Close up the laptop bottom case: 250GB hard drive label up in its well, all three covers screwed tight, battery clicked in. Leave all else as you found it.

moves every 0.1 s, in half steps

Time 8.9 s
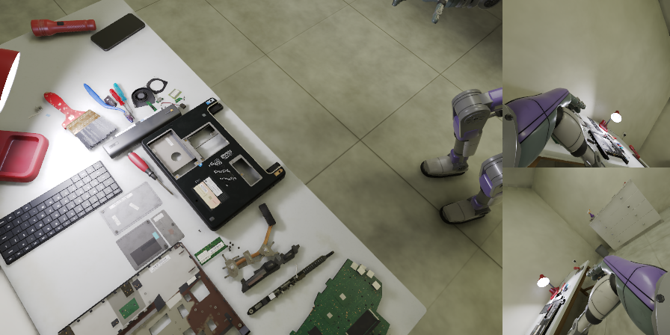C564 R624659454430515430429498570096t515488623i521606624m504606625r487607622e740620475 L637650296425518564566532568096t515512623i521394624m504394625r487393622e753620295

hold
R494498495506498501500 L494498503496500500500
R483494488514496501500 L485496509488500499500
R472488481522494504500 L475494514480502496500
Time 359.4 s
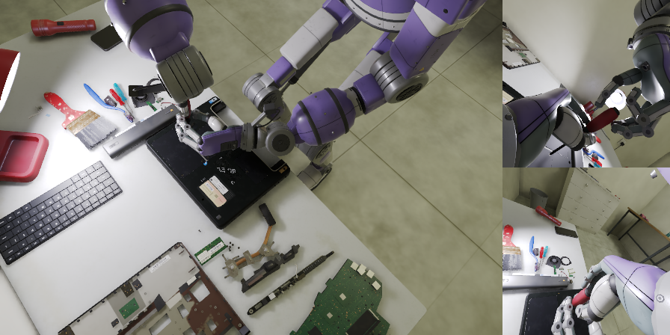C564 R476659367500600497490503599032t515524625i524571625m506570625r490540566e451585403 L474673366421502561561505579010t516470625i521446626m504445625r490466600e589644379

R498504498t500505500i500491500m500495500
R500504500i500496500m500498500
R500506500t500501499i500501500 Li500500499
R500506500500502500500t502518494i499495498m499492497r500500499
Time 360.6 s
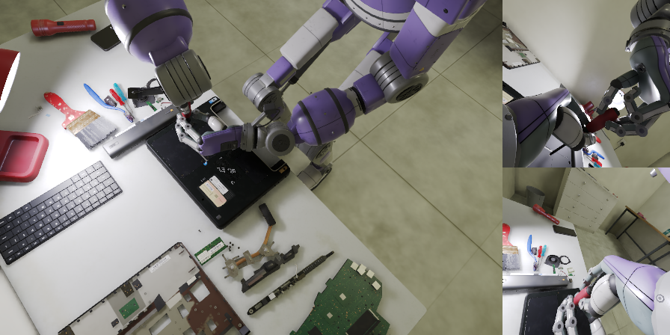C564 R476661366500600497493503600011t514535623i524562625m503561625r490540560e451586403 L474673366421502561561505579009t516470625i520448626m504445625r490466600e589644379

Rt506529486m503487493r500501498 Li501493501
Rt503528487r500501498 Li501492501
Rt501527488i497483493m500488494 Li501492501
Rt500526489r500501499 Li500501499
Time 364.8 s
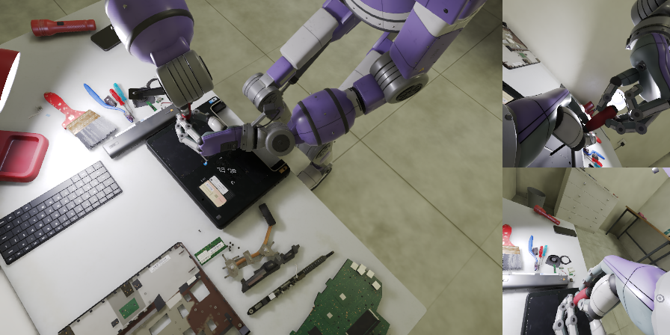C564 R476660366499600497492503600013t515533623i524561625m506561625r490542558e452584401 L474673366421502561561505579009t516470625i522447626m504445625r490465599e589644379

Rt504529486m499484492 Li500494501
Ri497481492r500501499 L500500502i498492501
Rt504531485 Li497491501
Rt504533484i498480491m500484492 Li499500499r500501500
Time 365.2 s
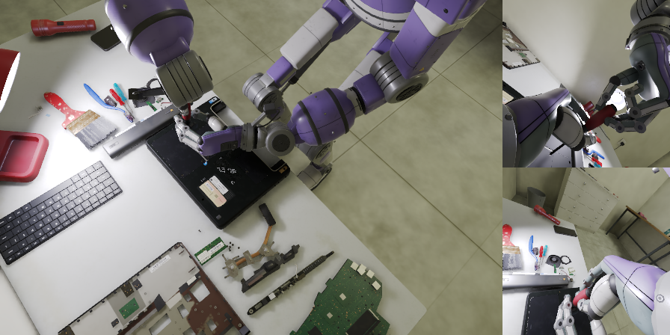C564 R476660365499600497492503600012t516533623i523561625m504560624r490543556e452584401 L474673366421502561561505579014t516470625i520438627m504445625r490465599e589644379

R500508502500510498500t504535483i497479491 Li501505499r501501500
R500508502498550498500m501484492 Li501507499r501502499
R498506502498594496500i497478491e484518541
R498506502499618494500t504535482i498478490 Lr499500500
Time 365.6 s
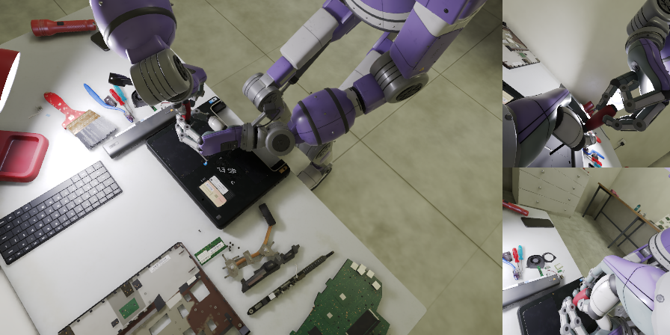C564 R476660366499600496537504593012t516533623i523562625m505559624r490543556e450586406 L474673366421502561561505579010t516470625i521445626m504445625r491467599e589644379

R498506504499622494500e475520572
R498506504499624494500 Lr500499501
R498506504499624494500t503534483i497478491e474514598 Lr500499500
R499506506501622494500
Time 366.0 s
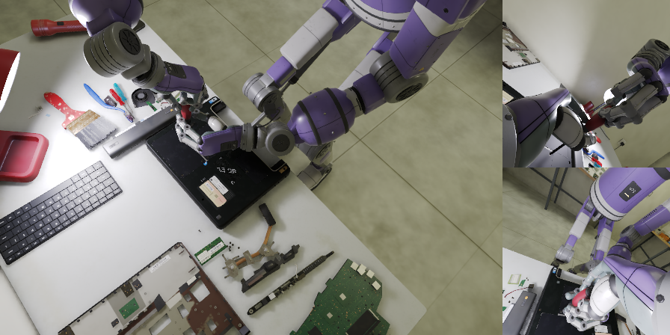C564 R476660366500600496596501529012t515533623i523561625m505559624r490543556e445589423 L474673366421502561561505579010t516471625i521446626m504445625r490466599e589644379

R499506506501622494500e485504611
R497506506498622496500
R499506506498620496500t503532484i497479491
R499506506498610496500e503488589
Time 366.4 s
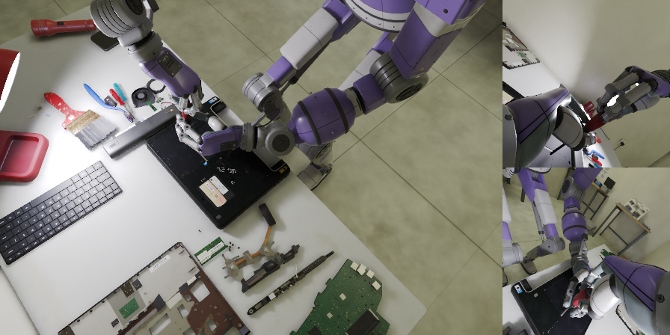C564 R476660367499600497583499445012t515533623i523561625m505559624r490543556e443589446 L474673366421502561561505579010t516471625i521446626m504445625r490465599e589644379

R502508504498592496500
R502508504498584496500e516516560
R504508504499582494500e530552561
R504510504498584496500e545578557
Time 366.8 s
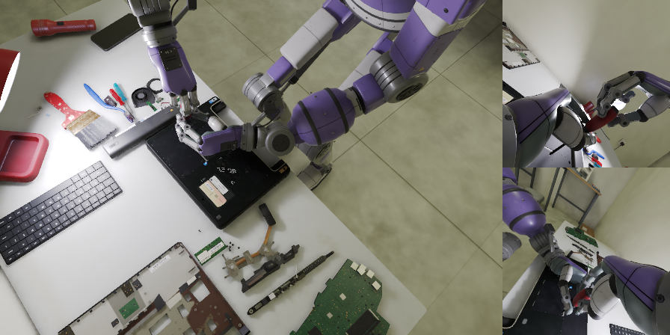C564 R476660367500600496536496407012t515533623i523561625m505559624r490543556e446592459 L474673366421502561561505579010t516471625i521446626m504445625r490465599e589644379

R502510502500588496500e550584545
R500512504500598498500e550582525
R500512502500606498500
R500512502500614496500
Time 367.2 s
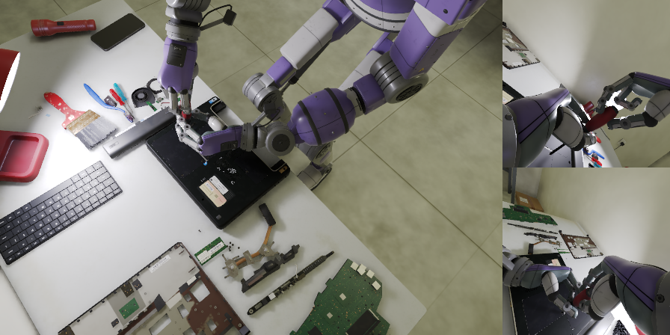C564 R476660367500600496466496406012t512533622i523560625m505561625r490543556e456609464 L474673366421502561561505579010t516471625i521446626m504445625r490465599e589644379

R500512500500620496500
R500512502500624496500t508533484m500482490e574602421
R502510502500620496500e578588407
R504510502502580498500t513533484
